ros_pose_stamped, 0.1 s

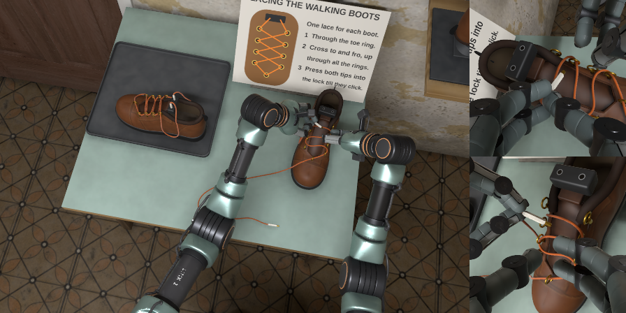R 723 -17 930, 29 57 -77, 47 -78 -41, 9, tips 0 -13 145, 12 13 147, -12 12 146. L 748 49 928, 44 -51 -74, -89 -33 -31, 0, tips 0 4 146, 12 -5 147, -12 -4 147. Base. Camera 131 58 2144, 34 11 -93, 34 -94 1
right_pose: {position: {x: 0.7231, y: -0.0165, z: 0.9297}, orientation: {x: -0.919, y: -0.196, z: -0.215, w: 0.266}}
right_gripper: {position: 0.0087}
right_thumb: {thumb_x: 0.0000, thumb_y: -0.0134, thumb_z: 0.1452}
right_index: {index_x: 0.0115, index_y: 0.0128, index_z: 0.1468}
right_middle: {middle_x: -0.0115, middle_y: 0.0121, middle_z: 0.1463}
left_pose: {position: {x: 0.7481, y: 0.0494, z: 0.9278}, orientation: {x: 0.733, y: -0.576, z: 0.355, w: 0.068}}
left_gripper: {position: 0.0000}
left_thumb: {thumb_x: 0.0000, thumb_y: 0.0040, thumb_z: 0.1463}
left_index: {index_x: 0.0115, index_y: -0.0049, index_z: 0.1475}
left_middle: {middle_x: -0.0115, middle_y: -0.0038, middle_z: 0.1470}
base: {forward: 0.0000, left: 0.0000, turn_left: 0.000}

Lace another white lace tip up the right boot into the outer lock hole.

right_pose: {position: {x: 0.7285, y: -0.0155, z: 0.9287}, orientation: {x: -0.917, y: -0.233, z: -0.229, w: 0.229}}
right_gripper: {position: 0.0086}
right_thumb: {thumb_x: 0.0000, thumb_y: -0.0130, thumb_z: 0.1452}
right_index: {index_x: 0.0115, index_y: 0.0124, index_z: 0.1469}
right_middle: {middle_x: -0.0115, middle_y: 0.0122, middle_z: 0.1464}
left_pose: {position: {x: 0.7551, y: 0.0708, z: 0.9245}, orientation: {x: 0.771, y: -0.488, z: 0.387, w: 0.138}}
left_thumb: {thumb_x: 0.0000, thumb_y: -0.0058, thumb_z: 0.1412}
left_index: {index_x: 0.0115, index_y: 0.0032, index_z: 0.1441}
left_middle: {middle_x: -0.0115, middle_y: 0.0034, middle_z: 0.1440}
base: {forward: 0.0000, left: -0.0002, turn_left: 0.000}
